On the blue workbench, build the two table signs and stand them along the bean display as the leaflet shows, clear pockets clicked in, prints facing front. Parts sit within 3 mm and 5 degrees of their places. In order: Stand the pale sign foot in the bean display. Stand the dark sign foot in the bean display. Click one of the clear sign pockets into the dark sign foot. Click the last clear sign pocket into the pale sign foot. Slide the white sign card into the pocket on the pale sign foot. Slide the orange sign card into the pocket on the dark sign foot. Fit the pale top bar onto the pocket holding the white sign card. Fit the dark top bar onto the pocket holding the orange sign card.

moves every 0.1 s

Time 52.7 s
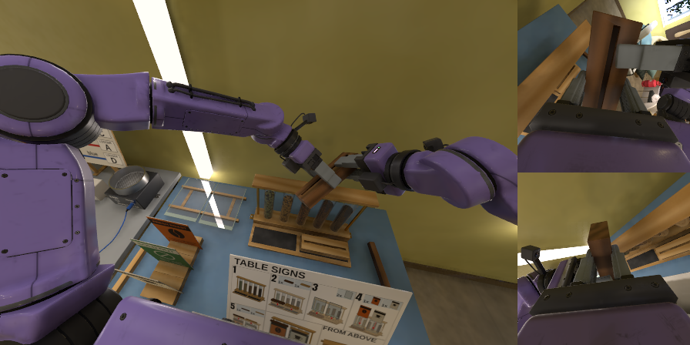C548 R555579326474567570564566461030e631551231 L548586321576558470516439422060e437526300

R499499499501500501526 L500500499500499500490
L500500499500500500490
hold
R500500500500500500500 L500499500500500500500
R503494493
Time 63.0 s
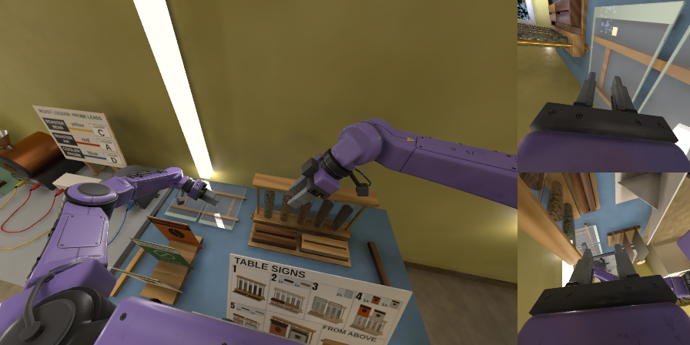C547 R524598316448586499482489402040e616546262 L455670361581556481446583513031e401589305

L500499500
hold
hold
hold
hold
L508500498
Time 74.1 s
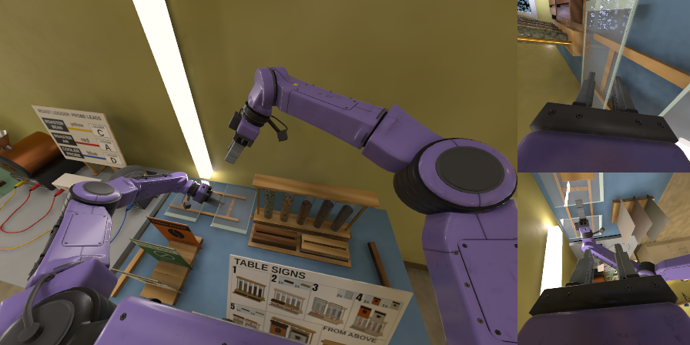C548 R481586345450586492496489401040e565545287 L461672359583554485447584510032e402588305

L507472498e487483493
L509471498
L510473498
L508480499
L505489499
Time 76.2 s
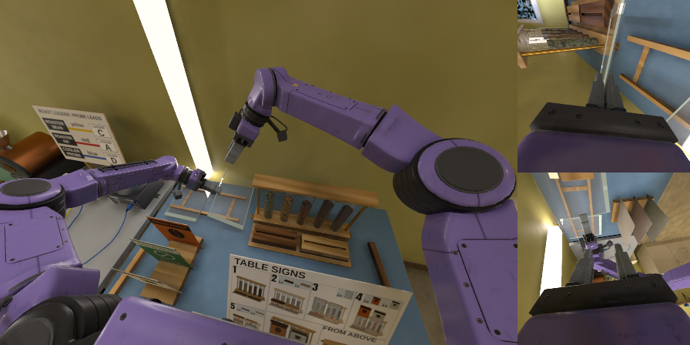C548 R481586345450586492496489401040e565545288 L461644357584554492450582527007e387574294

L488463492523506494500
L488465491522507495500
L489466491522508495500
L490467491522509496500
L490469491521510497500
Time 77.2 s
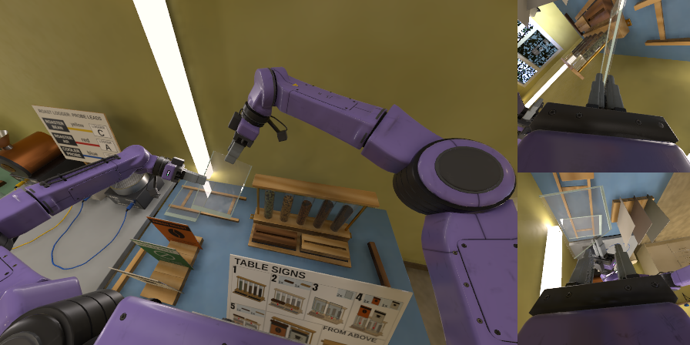C548 R481586345450586492496489401040e565545287 L453620350588548499472553580007e375574274

L493479491519515501500
L493480490518515501500
L494480491519515501500
L494480490518515501500
L494481491518515501500
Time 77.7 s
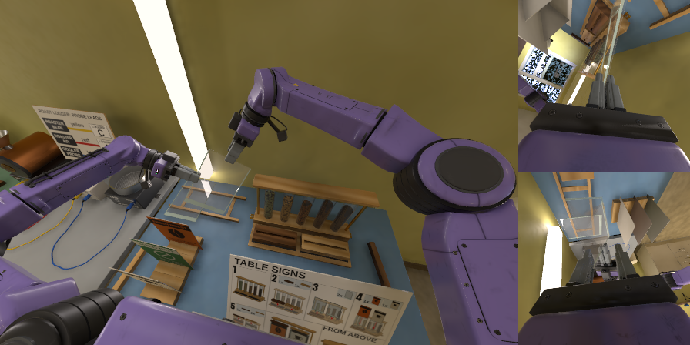C548 R481586345450586492496489401040e565545287 L450612346586551494490529595007e374574272

L495483492516513500500
L496487494513511500500
L498490496509507500500
L499494497505504500500
hold
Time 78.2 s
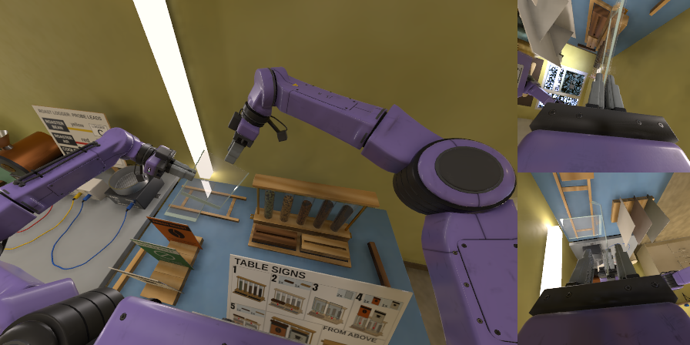C548 R481586345450586492496489401040e565545287 L449607344584553491503512599007e374574270

L500498499
hold
hold
L500499500500500499500
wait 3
R497507498500500501500
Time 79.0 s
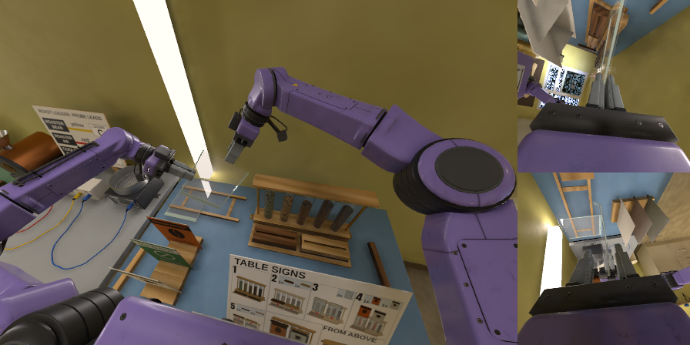C548 R481586345450586492496489401040e565545287 L448606344584553491504511599007e374574270

R493515497500500502500
R489521497
R489521497
R491515498
hold
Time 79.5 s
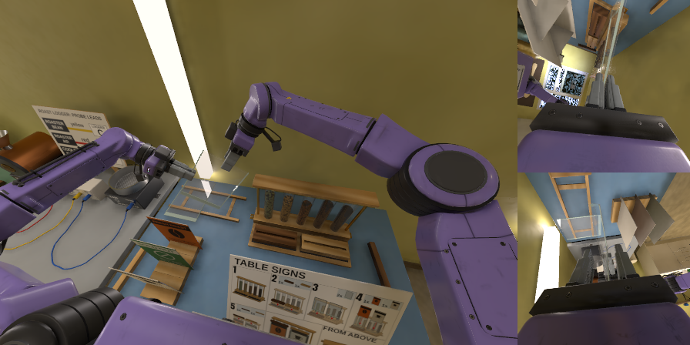C548 R477593344448585492497488401040e565548289 L448607344584553491504511599007e374574270

R498503499
hold
hold
R501500500500501500460
hold
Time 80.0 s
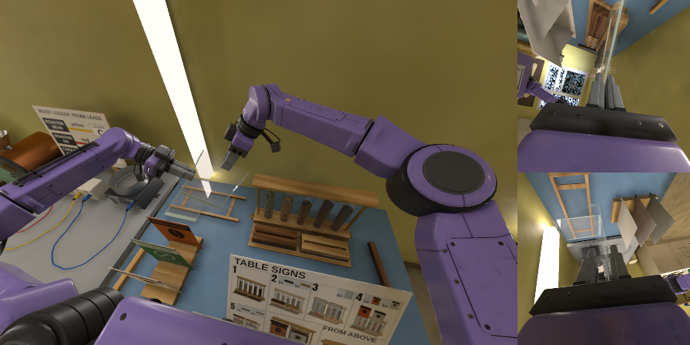C548 R477594344448585492496488401010e565549289 L448606344584553491504511599007e374574270

hold
R500499499
L500500500500499500523
hold
hold
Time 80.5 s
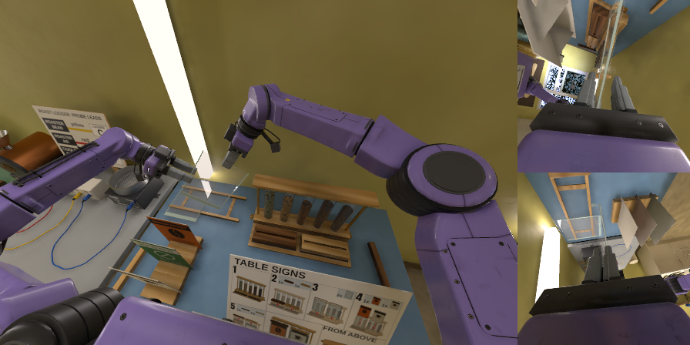C548 R477594344449585492496488401007e565549289 L448606344584553491504511599030e374575270

hold
L498498500
L484490501
R502500499 L471481503
R511503493500500497500 L471482503
R521507486500501492500
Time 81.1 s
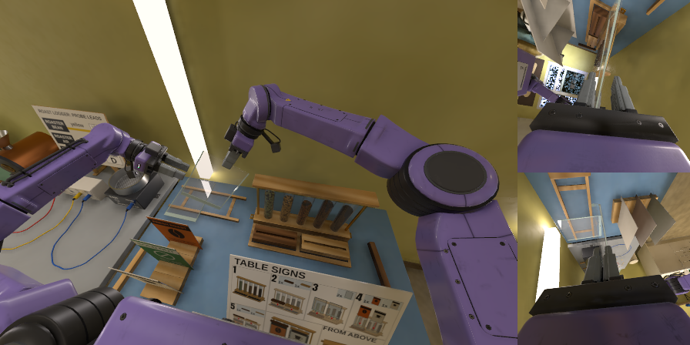C548 R478594343449586492495489401007e566548289 L442602345585553491503511599030e373575269

R535512478500503486500 L493495500
R545515473500504482500
R552516470500504480500
R554516469501504479500
R555516470501504478500
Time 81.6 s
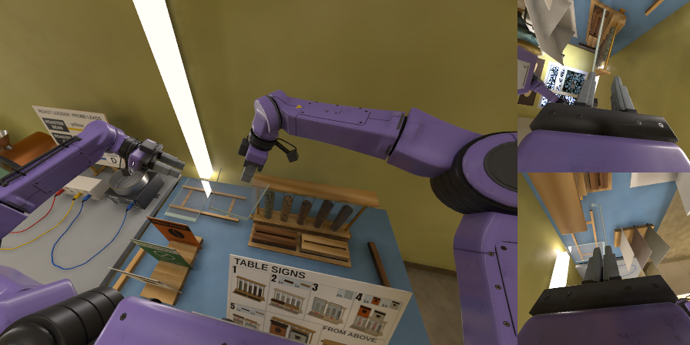C548 R494600333470595495488492401007e575539283 L440601345585553491504511599030e373575268

R556516471501505478500
R558516471502505478500e515473476
R556517473502505479500
R543519479502504484500
R528521487501502490500
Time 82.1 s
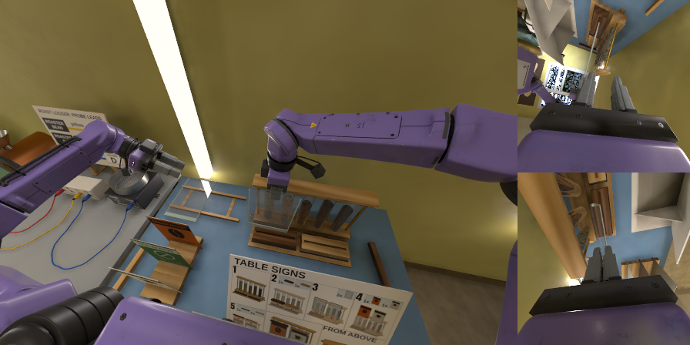C548 R516607323499600499480499402007e581530275 L440601345585553491504511599030e373575269

R513518494500501495500
R505512498
hold
hold
hold
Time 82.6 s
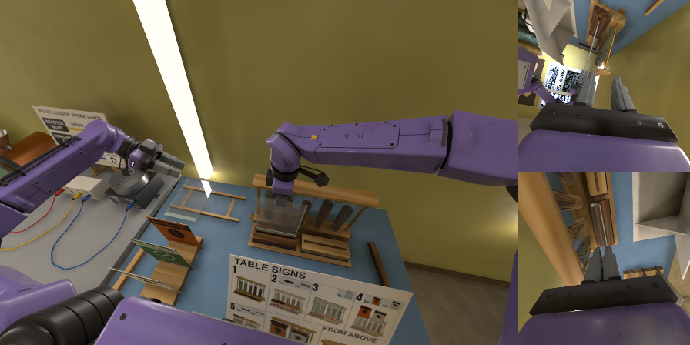C548 R519612321503600499480500402007e582530275 L440601345585553491504511599030e373575268

hold
hold
R500505501
R500509501499500500500
R500510501
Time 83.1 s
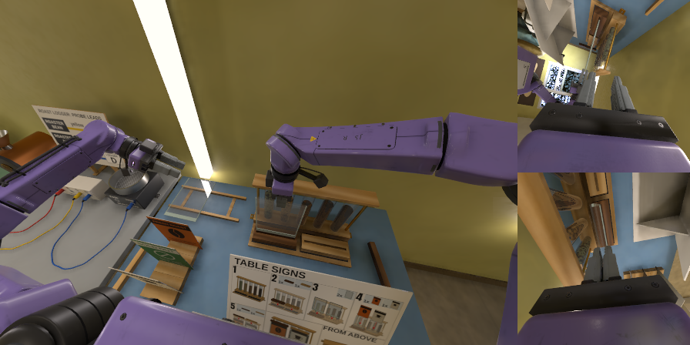C548 R519614321503600499479499402007e582530275 L440601345585553491504511599030e373575269

hold
hold
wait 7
R500500499
R500502499
R500505499
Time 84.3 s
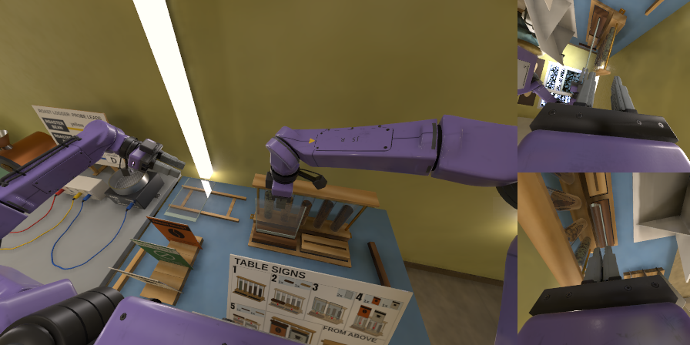C548 R519615321503600499480499402007e582531276 L440601345585553491504511599030e373575269

R501506499
R501507499
R500506499
R500504499
hold
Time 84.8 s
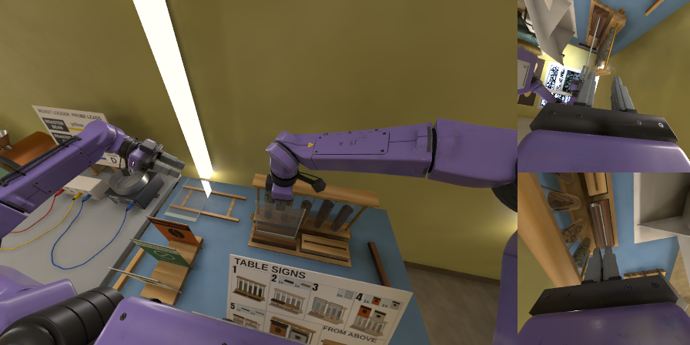C548 R519618321503600499480499402007e581532277 L440601345584553491504511599030e373575268

hold
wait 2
R500501500
R500503500
R500506500
R500507500
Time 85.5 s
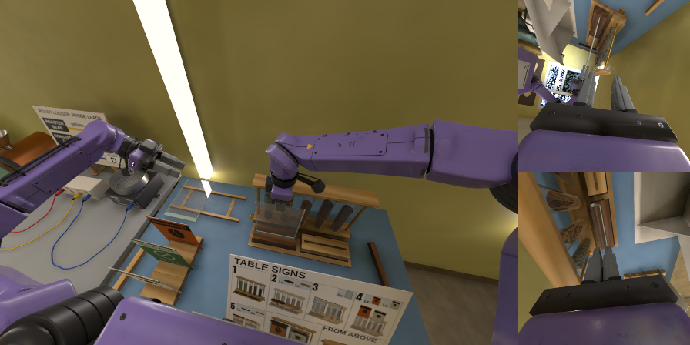C548 R519619321503600499480499402007e581533277 L440601345585553491504511599030e373575268

R500508500
R501510500
R501512500
R501515500
R501516500
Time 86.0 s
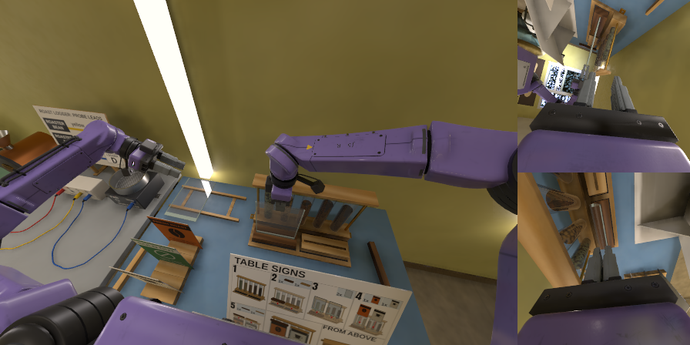C547 R519619322503600499479500402007e581533278 L440601345585553491504511599030e373575269

R500501502
R500501501
hold
hold
R500501499
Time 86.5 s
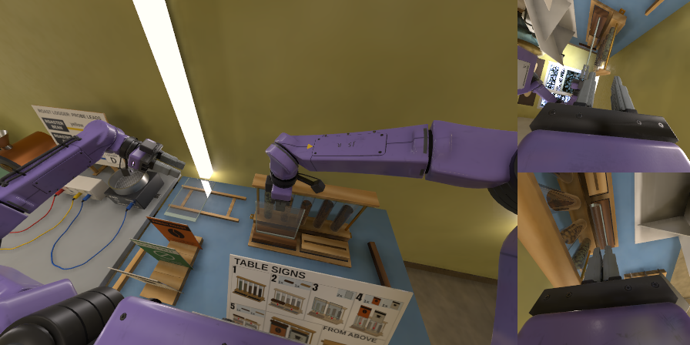C548 R519619321503600499479499402007e581533277 L440601345584553491504511599030e373575268

hold
hold
R500500500
R500499499
R500499499
